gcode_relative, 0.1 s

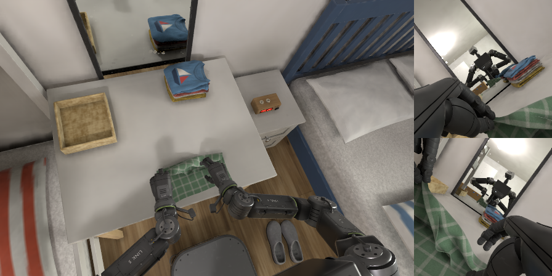R 479 -11 856, 45 18 -87, 89 0 46, 39, tips 13 14 105, 20 66 105, 5 65 105, -8 34 56, -17 33 50. L 500 138 902, 61 -13 -78, -78 7 -62, 0, tips 12 -33 105, 21 -41 105, 4 -39 105, -9 -36 47, -19 -35 43. Base. Camera 284 198 1748, 32 -27 -91, -35 -93 15

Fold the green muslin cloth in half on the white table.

T1 G91 G1 X-0.1 Y-3.6 Z-0.4 A-0.7 B3.2 C-0.1 S39.2
T2 G91 G1 X0.0 Y0.0 Z0.0 A0.0 B0.0 C0.0 S0.4
